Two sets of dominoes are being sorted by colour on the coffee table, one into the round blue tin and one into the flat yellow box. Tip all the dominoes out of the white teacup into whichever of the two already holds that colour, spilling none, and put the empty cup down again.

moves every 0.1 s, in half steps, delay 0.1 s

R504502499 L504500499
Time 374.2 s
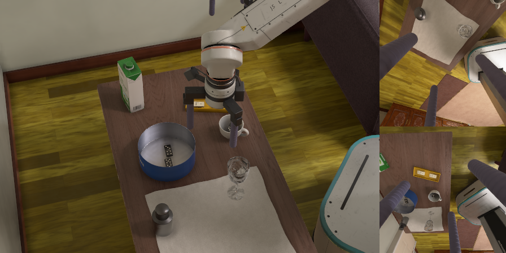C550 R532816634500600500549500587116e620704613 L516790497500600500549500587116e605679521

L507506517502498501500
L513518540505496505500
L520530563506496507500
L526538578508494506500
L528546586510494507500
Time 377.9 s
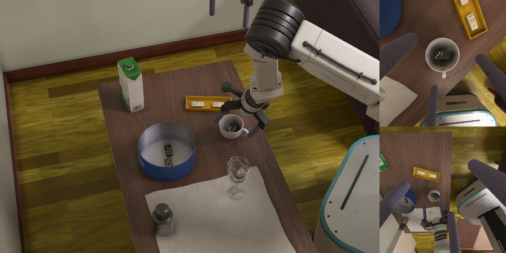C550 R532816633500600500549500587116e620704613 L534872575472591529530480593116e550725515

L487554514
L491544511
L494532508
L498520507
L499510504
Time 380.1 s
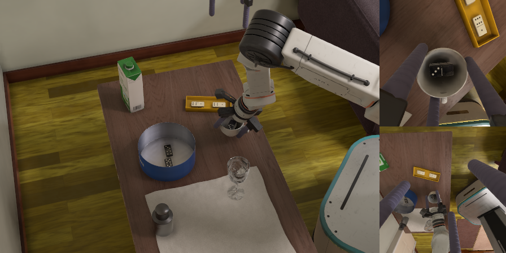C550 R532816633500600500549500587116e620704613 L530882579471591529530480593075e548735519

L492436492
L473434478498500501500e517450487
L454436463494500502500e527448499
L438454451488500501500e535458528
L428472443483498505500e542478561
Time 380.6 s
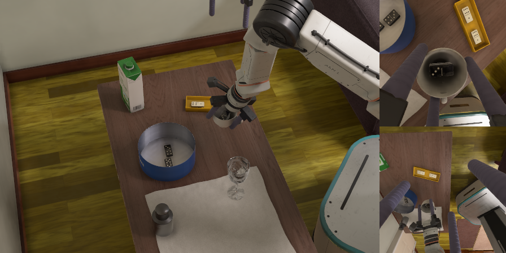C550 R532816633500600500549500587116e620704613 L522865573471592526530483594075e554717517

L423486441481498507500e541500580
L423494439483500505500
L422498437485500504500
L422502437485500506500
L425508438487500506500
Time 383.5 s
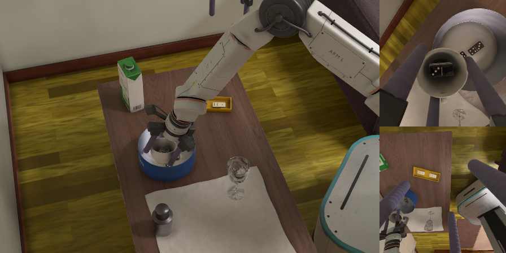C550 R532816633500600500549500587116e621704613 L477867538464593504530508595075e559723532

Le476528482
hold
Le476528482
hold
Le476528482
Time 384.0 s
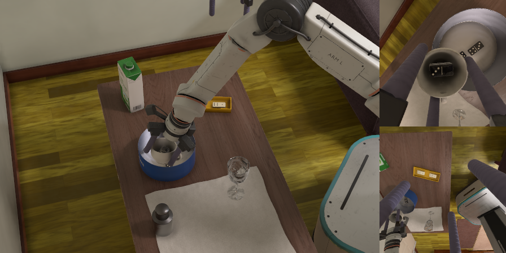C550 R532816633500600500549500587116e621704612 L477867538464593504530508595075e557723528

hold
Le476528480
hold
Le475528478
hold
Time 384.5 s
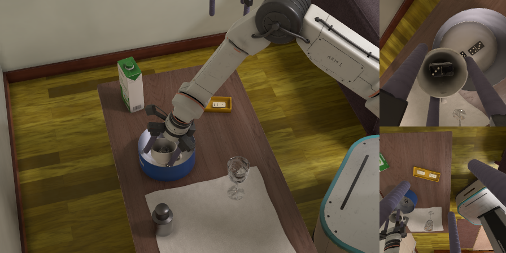C550 R532816633500600500549500587116e621704613 L477867538464593504530508595075e556722526

Le475528476
hold
Le474528474
Le473528470
Le473530470
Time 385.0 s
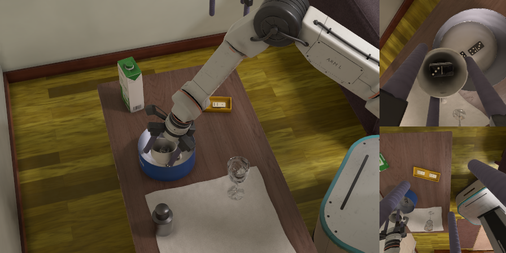C550 R532816633500600500549500587116e621704613 L477867538464593504530508595075e555722523

Le473530470
Le472530468
L505498503e472530466
Le472530466
Le471530464
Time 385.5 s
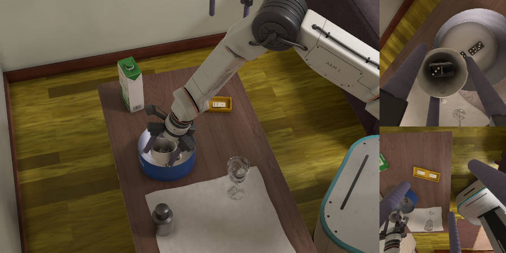C550 R532816633500600500549500587116e621704612 L477867538464593504530508595075e553722520

Le470532461
Le469532457
Le469534455
Le468534453
L507500504e467536449
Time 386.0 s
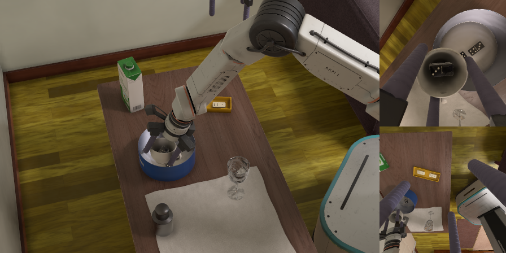C550 R532816633500600500549500587116e621704613 L477867538464593503530508595075e552722515

Le466538447
Le467540443
L504498501494502502500e473540462
L502498501487506506500e483538499
L502500501479508508500
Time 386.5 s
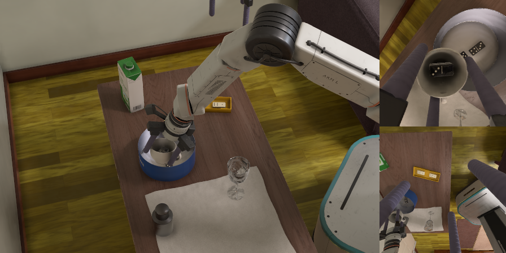C550 R532816633500600500549500587116e621704613 L476867538464593501531511595075e549723509

L502502501472510510500
L499500502468512511500
L499500502468512511500
L501500502468512513500
L500500500469510515500
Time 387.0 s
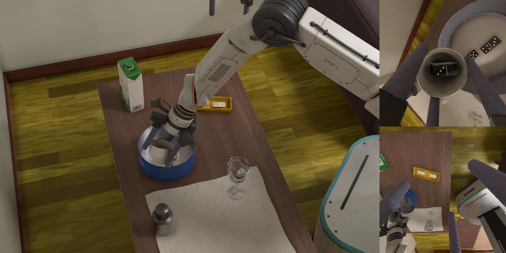C550 R532816634500600500549500587116e621704612 L475867538454587480538539584075e555726527

L501500504469510515500e502560545
L499498504469512515500
L499498504469512515500
L502498506469510517500e500568531
L502496508469510517500e492566517
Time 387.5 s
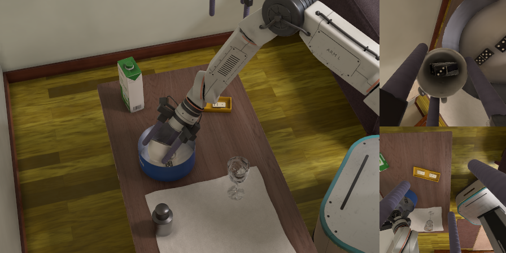C550 R532816633500600500549500587116e620704612 L474867539440570462538567564075e563735545

L502496506471510516500e491566513
L502496508472512518500e488568508
L504496507472512518500e484570502
L505494509472510520500e491570505
L505490509472510520500e488572501
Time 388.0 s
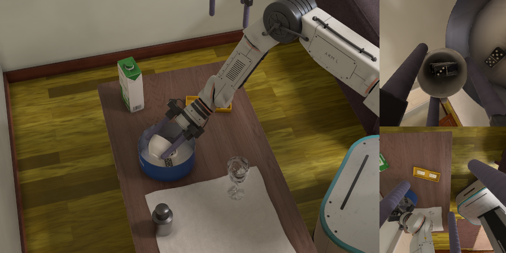C550 R532816633500600500549500587116e620704612 L474866541426547453530587539075e565746551

L505486509472512520500e487570499
L505484509473512522500e491568498
Re476536503 L507482510473512522500e490568494
L508476512473510522500e490566493
L508468512474510524500e488556487
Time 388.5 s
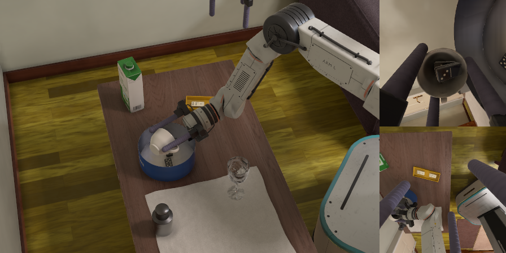C550 R532816634500600500549500587116e621704613 L475862543414518453514598512075e566758554

L509468510475510523500e488556487
L508468508477510521500e488552487
L508474508482508517500e484544482
L506482507489506511500e481534478
L503490503495502505500
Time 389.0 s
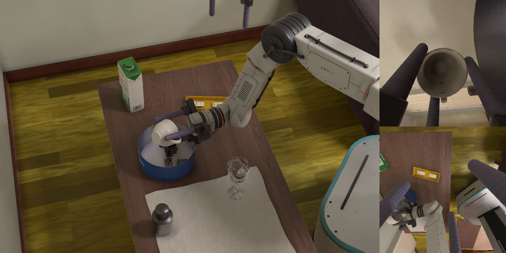C550 R532816634500600500549500587116e621704613 L476855546409493459496600491075e565765553

hold
hold
L506500500
L519500507507498496500e482506480
L532500516516496491500e474492474
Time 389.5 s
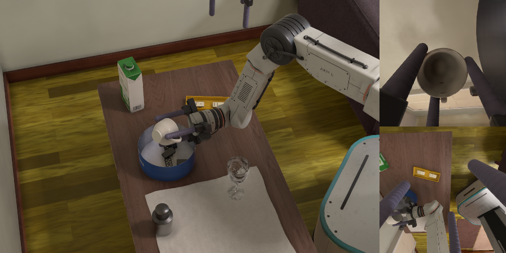C550 R532816634500600500549500587116e621704613 L477855546409492460495599491075e565766553

L537498521523494487500e480474479
L542500525529494484500e488468487
L545500527531494483500e487464483
L542504525530494481500
L539504522530494481500
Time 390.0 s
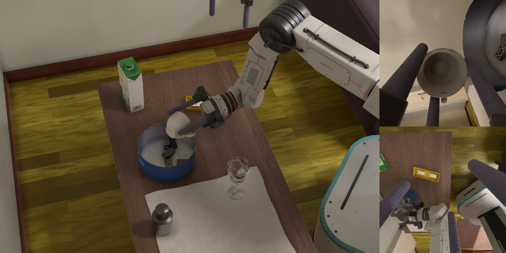C550 R532816634500600500549500587116e620704613 L486855552411513456508599513075e563753550

L539502520531492483500
L537504521531492483500
L536504523530494481500e472480460
L535504521528494482500e472482458
L535506519528494482500e483480469
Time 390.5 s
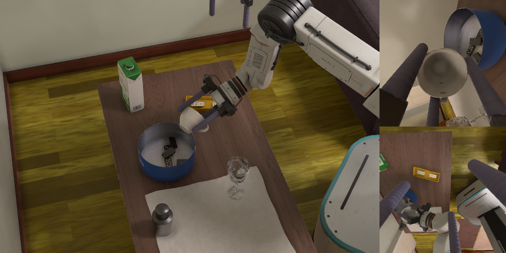C550 R532816634500600500549500587116e620704613 L496856558419541459523588542075e561740544

L535506521531494483500e482482466
L535506521531492483500
L535506519530492481500
L533508520530494481500
L532510518530494481500
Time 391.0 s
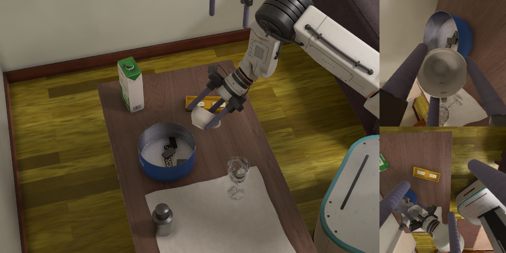C550 R532816633500600500549500587116e621704613 L506858564432567471533564569075e558730536

L534510517530494481500e462508440
L533510520531494483500e462514438
L532512518531494483500
L532514518530494481500
L531514520530494481500
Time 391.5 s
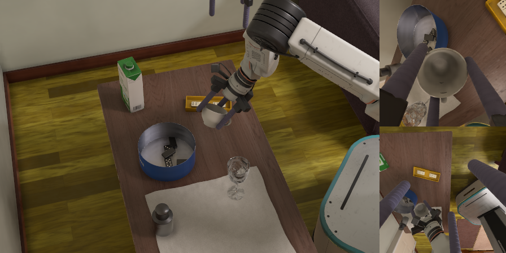C550 R532816633500600500549500587116e621704613 L515862569446584490537535586075e552727522

L533518520528494482500
L532522518531494483500e465542435
L532524518531494483500e464550431
L532528516530494481500
L532536516530494481500
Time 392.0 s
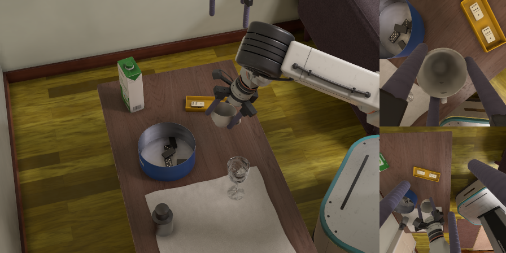C550 R532816633500600500549500587116e621704613 L523868575461591512535502594075e545731506

L532546516529494484500
L529560515520496488500
L524568512510498493500
L516560506
L509542502502500499500
